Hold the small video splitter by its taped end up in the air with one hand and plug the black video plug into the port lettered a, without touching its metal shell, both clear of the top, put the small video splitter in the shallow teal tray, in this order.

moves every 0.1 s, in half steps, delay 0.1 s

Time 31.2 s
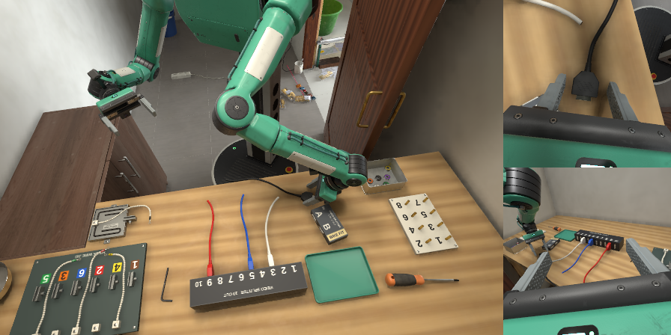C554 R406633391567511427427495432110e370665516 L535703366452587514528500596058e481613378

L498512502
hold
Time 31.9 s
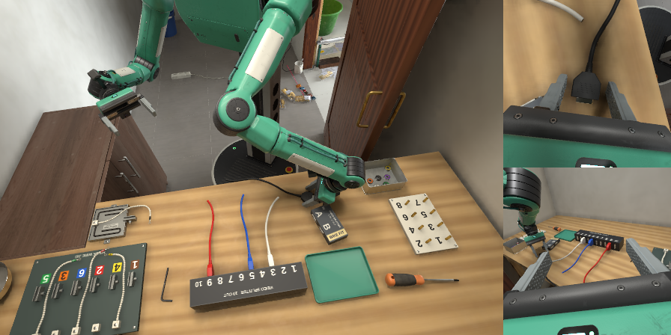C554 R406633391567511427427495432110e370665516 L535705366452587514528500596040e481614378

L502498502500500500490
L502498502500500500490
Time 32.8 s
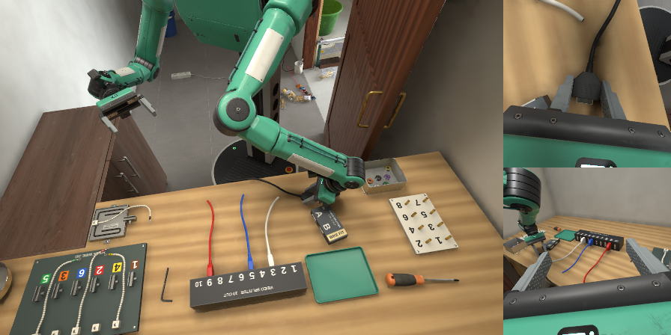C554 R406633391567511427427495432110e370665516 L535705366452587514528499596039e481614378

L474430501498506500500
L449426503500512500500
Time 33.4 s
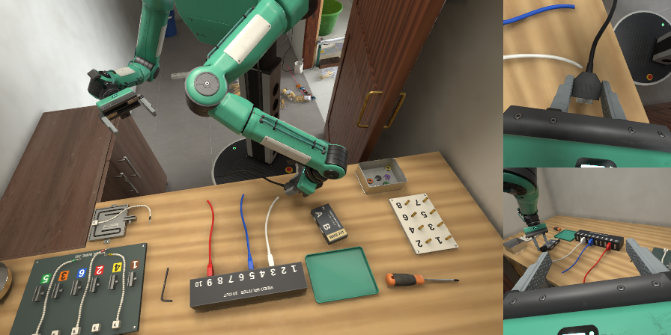C554 R406633391567511427427495432110e370665516 L517688366455587520541500591039e466600384

L399520502500522500500
L407536503500520500500
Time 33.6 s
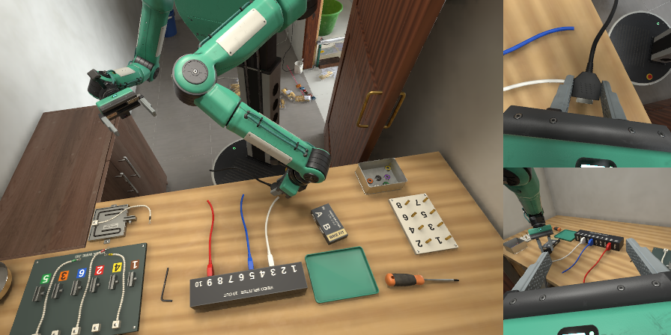C554 R406633391567511427427495432110e370665516 L506689367457587525549499587039e459595388

L433550505500514502500
L463558504500508502500
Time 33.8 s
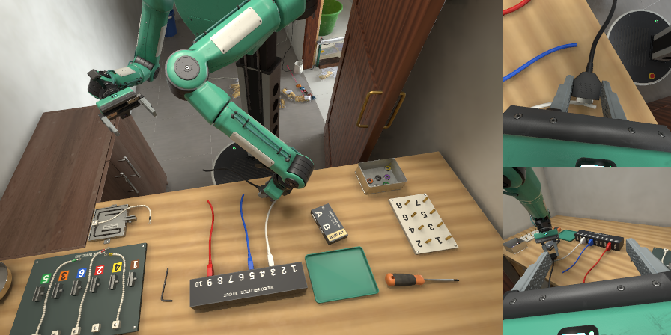C554 R406633391567511427427495432110e370665516 L496693367459587528555499584039e454595393

L488556501
L498544500
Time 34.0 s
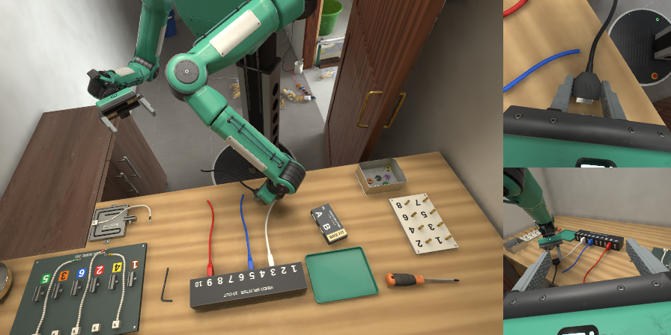C554 R406633391567511427427495432110e370665516 L493701367459586529557499582039e454600395

L502526500498500500500
L502512500
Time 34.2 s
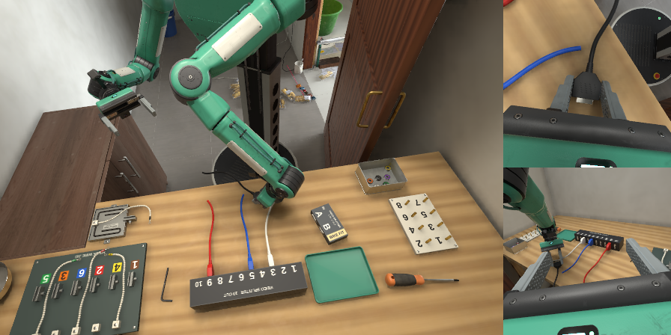C554 R406633391567511427427495432110e370665516 L493704367459586529556499583039e454601395

hold
hold
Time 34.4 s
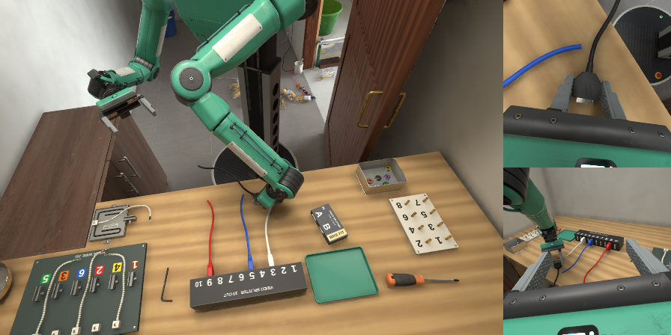C554 R406633391567511427427495432110e370665516 L493705367459587528557500582039e455602395

hold
L502500502500500500519
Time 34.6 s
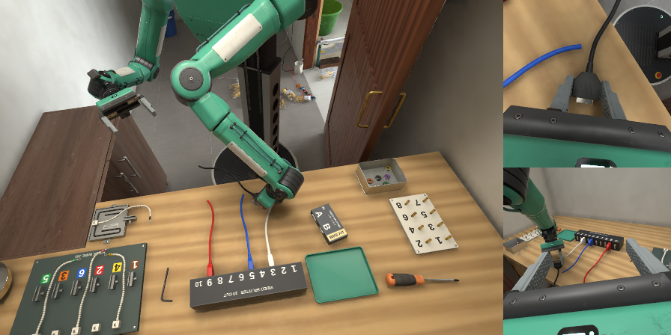C554 R406633391567511427427495432110e370665516 L493705367459587528557500582039e455603395

hold
hold
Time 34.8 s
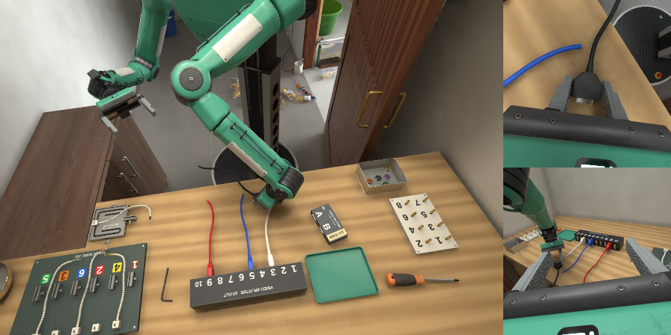C554 R406633391567511427427495432110e370665516 L493705367459587528557500582058e455603395

hold
hold
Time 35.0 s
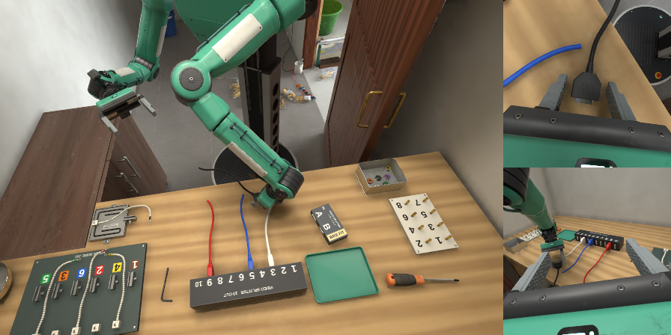C554 R406633391567511427427495432110e370665516 L493705367459587528557500582058e455603395

hold
R524512496504498504500 L502484502
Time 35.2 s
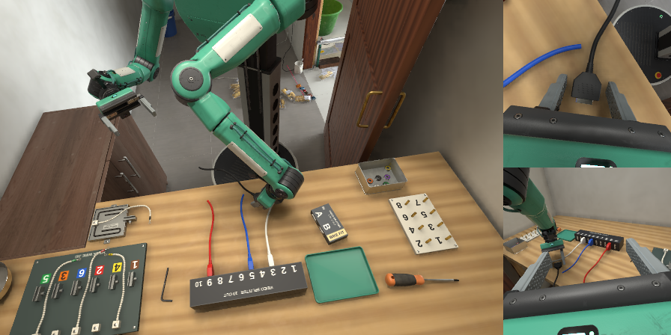C554 R406633391567511427427495432110e370665516 L493705367459587528557500582058e455603395

R547526489509498511500 L504470500
R572540481514496516500 L508454497500502500500e497470494
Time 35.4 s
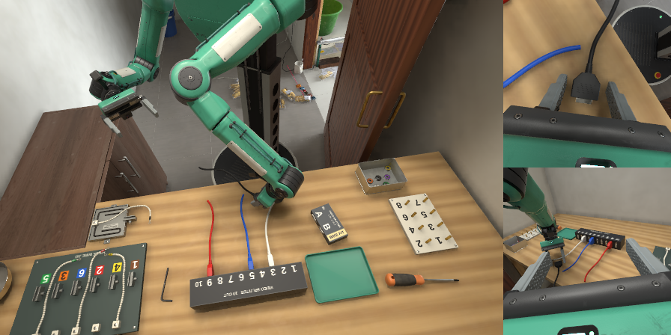C554 R411636390568516428428495431110e370665514 L493702367459587528557500582058e454601396

R587550477518496518500 L519448490502506500500
R595554474520496520500 L540460478502512502500
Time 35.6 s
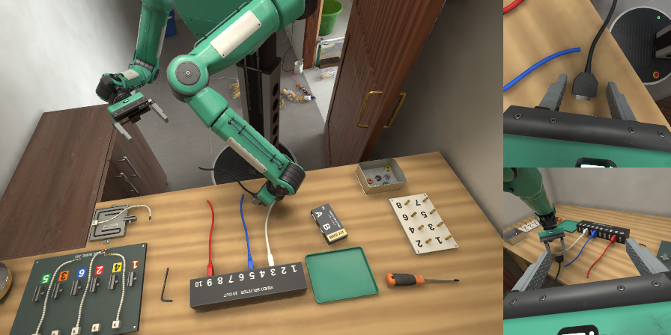C554 R419641387568524431429495429110e371665510 L495697366460587529558500581058e454597394

R595556474520496522500e534508439 L559478470502516502500
R595556476520494522500 L568488465502520502500
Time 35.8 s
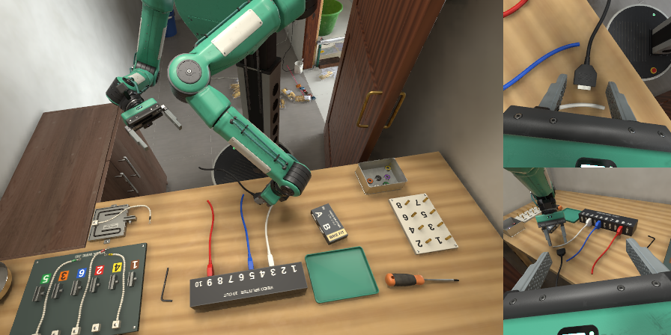C554 R429647384566534434431495428110e375666503 L500694363461586532563500578058e457598391

R595556476520494522500 L570490461502520502500
R595554478520496522500 L568492461502520502500
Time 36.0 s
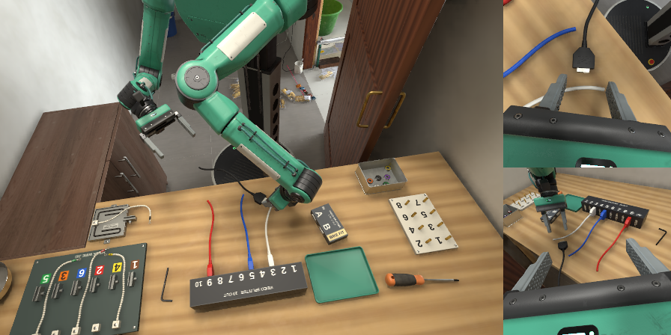C554 R439653381565544438433495426110e379667497 L508693358462586536568499573058e463600386

R593554477520496520491 L568492463502520502503
R593554477520494520500 L568490465502522502500e558512460
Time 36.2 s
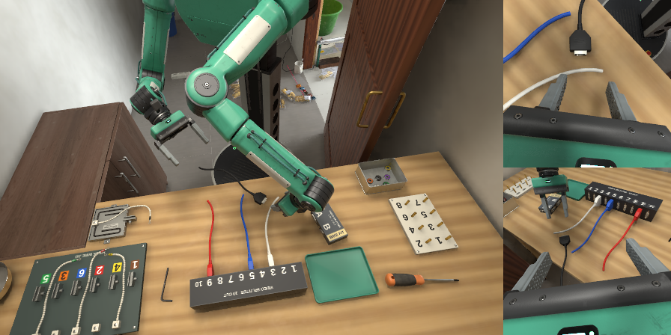C554 R447658379563551441434495425108e381667493 L513693355464585538572499569058e466601384

R591552477520494520493 L568490463502520502510
R591552477520496522500e565490430 L568490463502520502500
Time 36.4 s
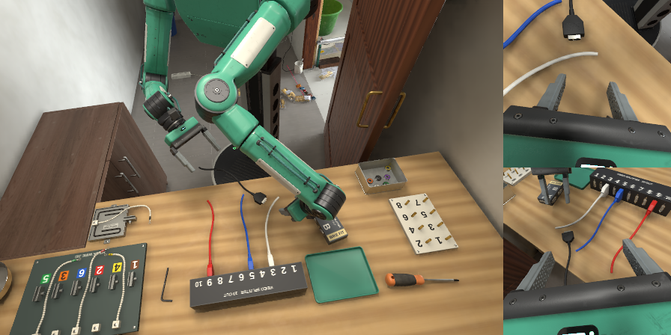C554 R459665376559562448437496423094e389666482 L522692350467584543579499562069e475603378

R591554477520496522488e571488433 L570492463502520500507
R593554479518494520500 L568492463502520500500
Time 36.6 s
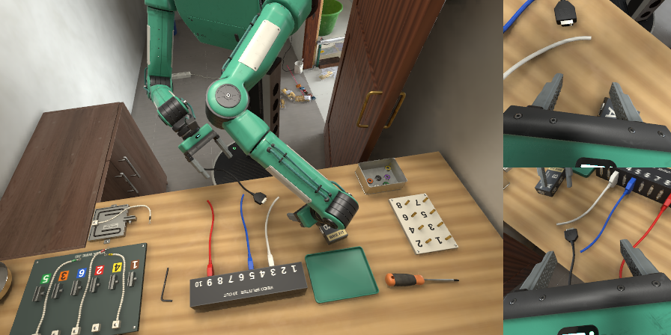C554 R466670373556568452438497422084e393666479 L527691347469584545582499557076e478604376

R588554481518494520493 L566490463502520502513
R584556480518496520500e555466431 L568490465502520502500
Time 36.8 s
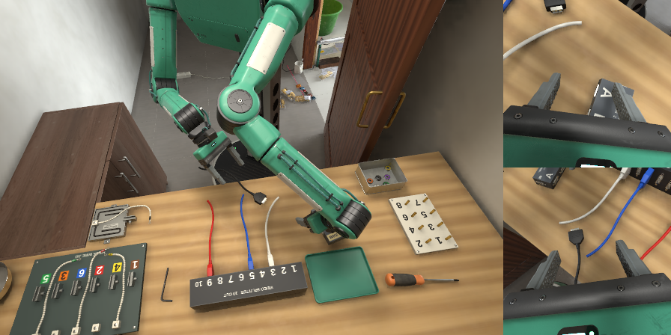C554 R478677370550577460440498420075e404663468 L537691341473583549587499549089e488607372

R578562482516496518497e532452425 L568494467500520502506
R564568486513498513500e513448429 L562504466500518500500
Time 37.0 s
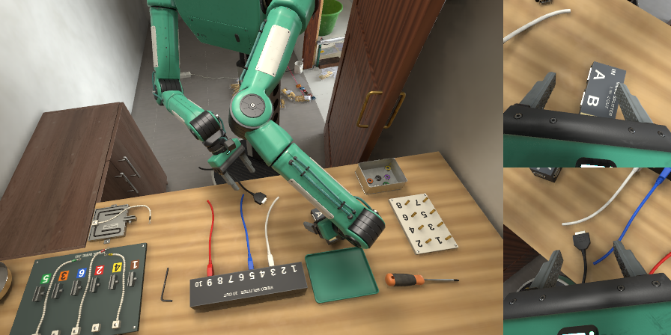C554 R487684368545582466441499419072e408658460 L544690337476582551590500543095e495608369

R547570489509498509500e519462450 L553514469500516500500
R535558494506498505500e522474466 L538520480500510500500
